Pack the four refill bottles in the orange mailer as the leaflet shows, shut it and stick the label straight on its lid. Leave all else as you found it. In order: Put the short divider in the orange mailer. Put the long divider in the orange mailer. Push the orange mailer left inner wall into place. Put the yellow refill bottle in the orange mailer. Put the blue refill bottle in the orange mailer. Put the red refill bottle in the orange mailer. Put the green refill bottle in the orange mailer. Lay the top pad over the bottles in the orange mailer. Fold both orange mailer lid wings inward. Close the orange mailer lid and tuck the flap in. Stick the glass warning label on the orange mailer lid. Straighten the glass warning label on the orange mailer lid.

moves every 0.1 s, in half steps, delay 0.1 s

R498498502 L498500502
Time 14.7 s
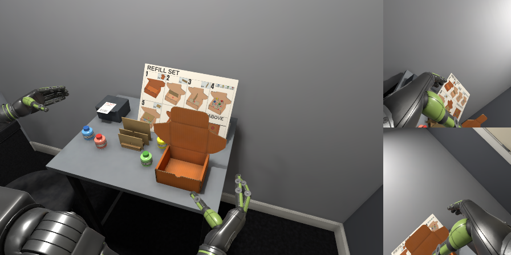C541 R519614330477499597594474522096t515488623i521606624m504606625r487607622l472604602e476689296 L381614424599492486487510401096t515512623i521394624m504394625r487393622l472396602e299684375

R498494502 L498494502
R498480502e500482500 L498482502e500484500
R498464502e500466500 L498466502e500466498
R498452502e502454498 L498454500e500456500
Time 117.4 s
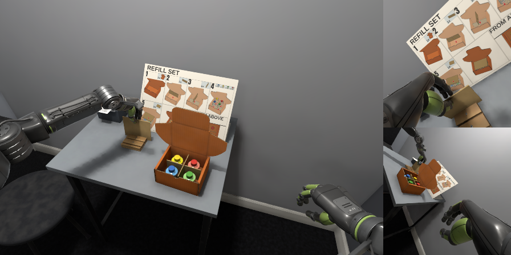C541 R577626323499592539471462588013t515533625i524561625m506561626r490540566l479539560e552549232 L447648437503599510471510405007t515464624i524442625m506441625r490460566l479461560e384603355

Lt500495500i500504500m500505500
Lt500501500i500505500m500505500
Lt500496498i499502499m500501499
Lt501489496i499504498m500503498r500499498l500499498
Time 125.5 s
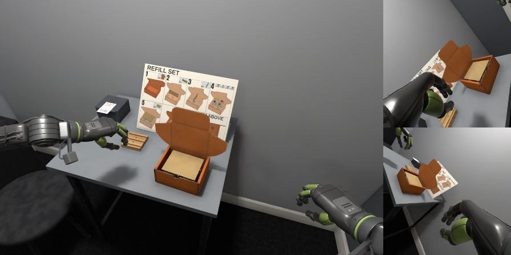C541 R576626322499592539471462588013t515533625i524561625m506561626r490540566l479539560e553549233 L445630383527592529423539450012t515467624i523440625m507439625r490460566l479461560e340599336

hold
hold
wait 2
R500498500
R501496506502502498500
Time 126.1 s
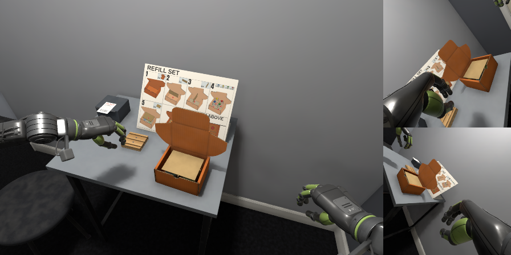C541 R577626322499592539471462588013t515533625i524561625m506561626r490540566l479539560e553549233 L444630384527592528422538450012t515467624i523440625m507439625r490460566l479461560e339599336

R502494512507504495500
R504490519509506493500
R507488523511510491500
R508484529513512490500
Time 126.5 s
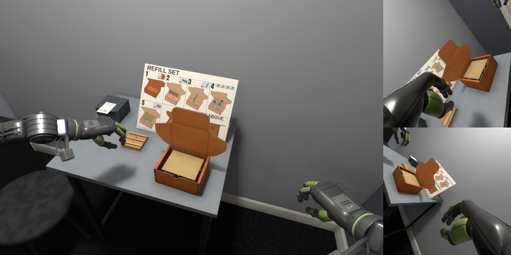C541 R578625325502591542472460587013t515533625i524561625m506561626r490540566l479539560e554551231 L444630384527592528422538450012t515467624i523440625m507439625r490460566l479461560e339599336

R510480534516514488500
R512476534516516488500
R510472532514518488500
R508468529514520488500
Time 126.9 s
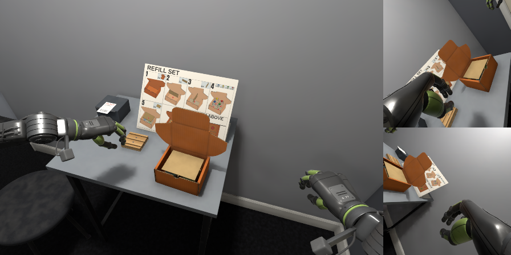C541 R580622332513586550477454586013t515533625i524561625m506561626r490540566l479539560e558558226 L444630384527592528422538450012t515467624i523440625m507439625r490460566l479461560e339599336

R505464525512522487500
R501462520508522489500
R498460514505520491500e526568483
R495462507503520492500e526572485
